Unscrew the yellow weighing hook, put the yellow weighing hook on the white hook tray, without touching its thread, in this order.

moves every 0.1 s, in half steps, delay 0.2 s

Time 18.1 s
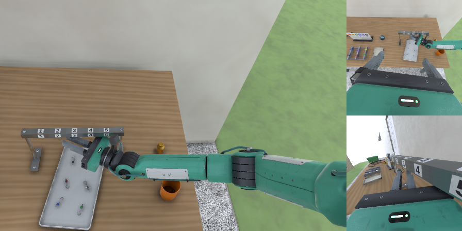C550 R440696372404492527527500596014e576662342 L441613278488563577599514504110e445637163

R485500504
R487500503
hold
R497500502
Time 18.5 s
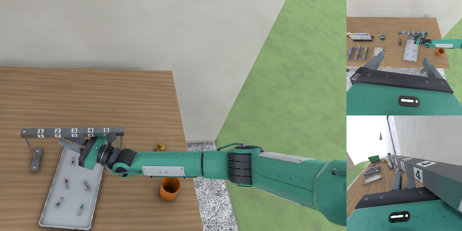C550 R437696373404492527527500596014e572661343 L441613278488563577599514504110e445637163

hold
hold
R502500499500500500486
R501500494501504502500
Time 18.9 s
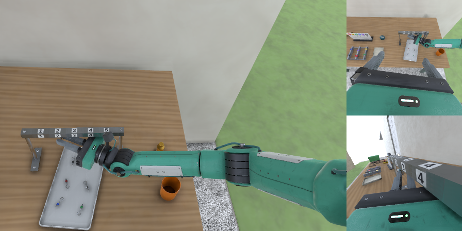C550 R436696373404492527527500596014e572661343 L441613278488563577599514504110e445637163

R498500494501524502500
R500500500501546502500
R502500503500564503500
R504500505501576502500e421540349
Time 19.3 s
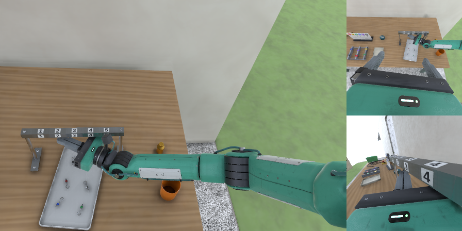C550 R436696373408491538538500592001e570669330 L441613278488563577599514504110e445637163

R505504506500586500500
R508506507499590498500
R506508505499580498500
R505508504499562498500
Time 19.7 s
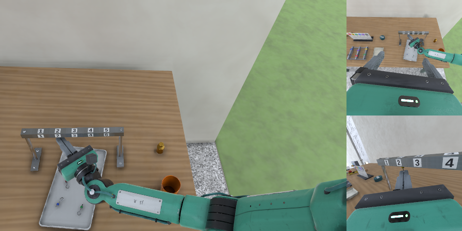C550 R436696373451491587587501549001e548671302 L441613277488563577599514504110e445637163

R506508501499536498500
R506508501499514498500
hold
hold
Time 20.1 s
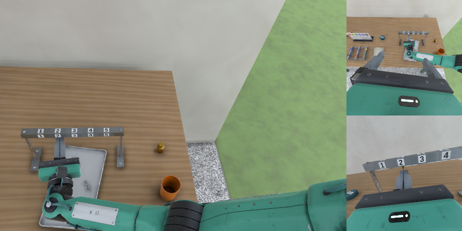C550 R437696374479490597598500521001e529659300 L441613278488563577599514504110e445637163

R504506499499500498513
R505502496
R506500488
R507498479498496501500
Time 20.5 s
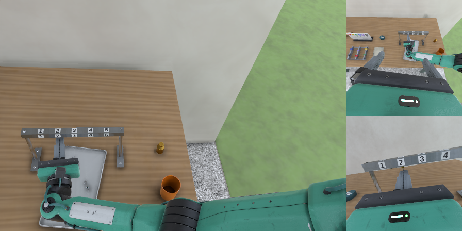C550 R437696373479491597598500521014e529659299 L441613278488563577599514504110e445637163

R510500480500478500500
R513502485500458500500
R517502499501432502500
R516498508502410503500
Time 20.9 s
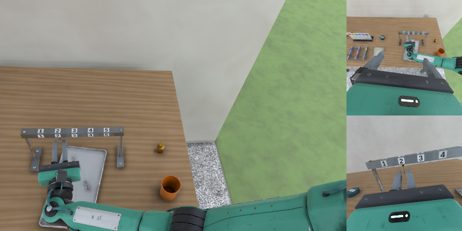C550 R438696370469492595595500531014e543669296 L441613278488563577599514504110e445637163

R515498509503406500500e654520631
R509500508502412499500e615474664
R505502509502424499500
R503504510499444498500
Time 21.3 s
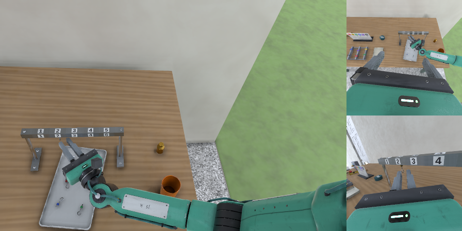C550 R441695370421490560560500580014e573674320 L442613278488563577599514504110e445637163

R501506512499464498500
R496504508500482497500
R492500506
R488500504500498500500
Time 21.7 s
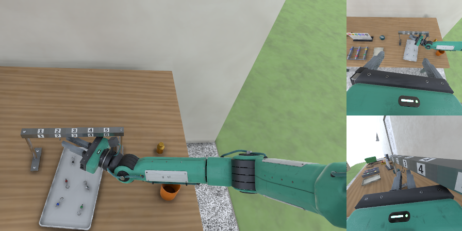C550 R441696372405491529529500596014e576662342 L441613278488563577599514504110e445637163

R485500504
R485500504
R488500501
R494500502
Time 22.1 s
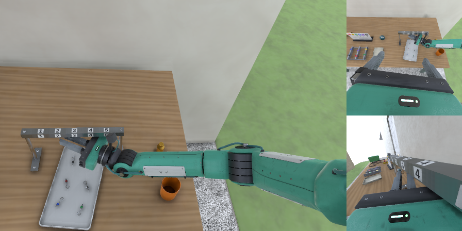C550 R438696373404491527527500596014e573661343 L441613278488563577599514504110e445637163

hold
hold
hold
R502502499500500500486
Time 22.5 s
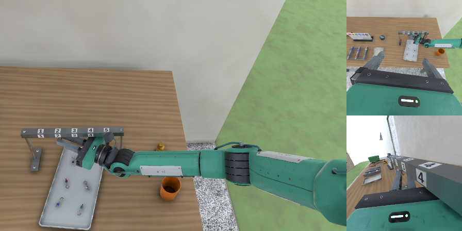C550 R436696373404491527527500596014e571661343 L441613278488563577599514504110e445637163

R499500496500504500500
R499500496500524500500
R498498501500546503500
R501498504500566503500e452564353
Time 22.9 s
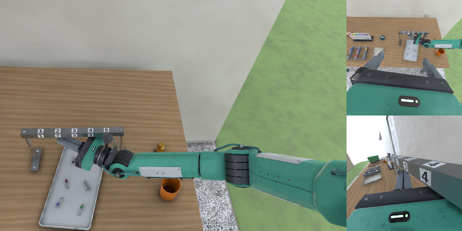C550 R436696373406491534534500594001e571664338 L441613278488563577599514504110e445637162

R502500506501580502500
R503502508500590500500
R506504508500592500500
R506506505499578498500
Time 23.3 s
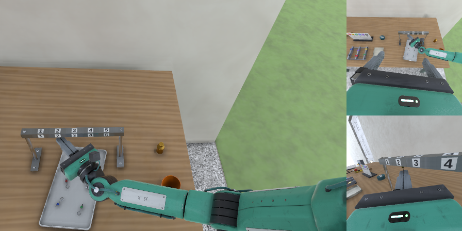C550 R436696373438491578578501562001e555673307 L441613277488563577599514504110e445637163

R505508504499560498500
R504506502499534498500
hold
R504506502499502498500
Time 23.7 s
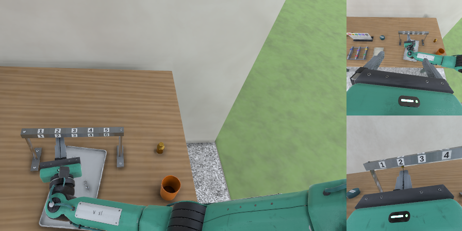C550 R437696373478490597598500522001e529659300 L441613278488563577599514504110e445637163

hold
hold
R504504499497500500513
R505502496
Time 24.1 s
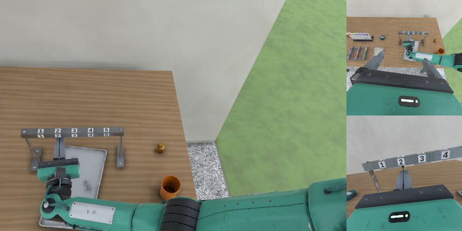C550 R437696373479490597598500521001e528658300 L441613278488563577599514504110e445637162

R506500488500500500500
R508498481501496502500
R511502481500478500500
R512502486500458500500
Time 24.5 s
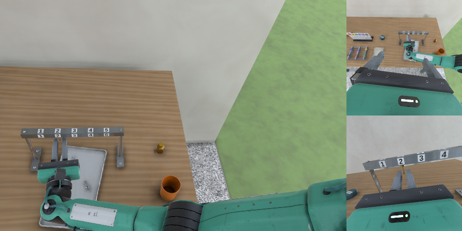C550 R437696371478491597597500522014e531661298 L441613278488563577599514504110e445637162

R516500498501432502500
R518496507501410502500
R515500509503406500500
R509500508503414500500
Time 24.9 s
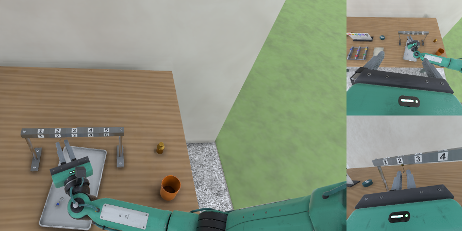C550 R440696370437491578578501563014e561675305 L441613278488563577599514504110e445637163

R505504509502426499500
R503506510500442497500
R501504512499462498500
R496502508499482498500
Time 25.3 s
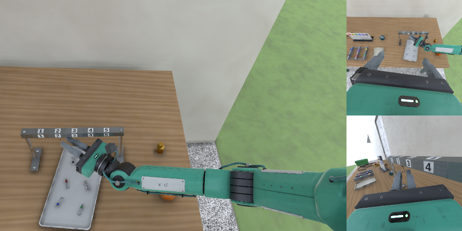C550 R441696372406491532532500595014e577665338 L441613278488563577599514504110e445637162

R491500505
R488500504
R486500505
R486500505
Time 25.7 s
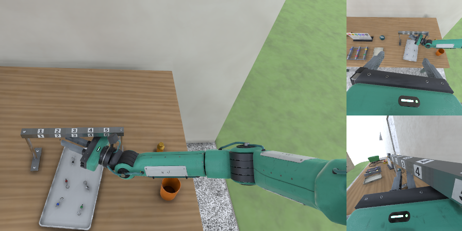C550 R439696373404491527527500596014e574661344 L441613278488563577599514504110e445637163

R487500503
hold
R498500501
hold
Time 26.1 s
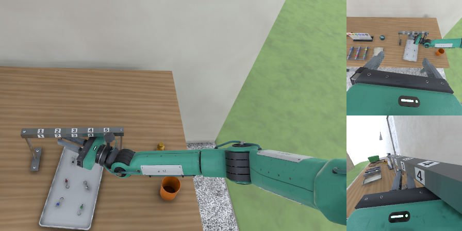C550 R436696373404491527527500596014e571660344 L441613278488563577599514504110e445637163

hold
R500500497500500500486
R498500494500504500500
R500500500501524502500
R498498501501546502500e485568385
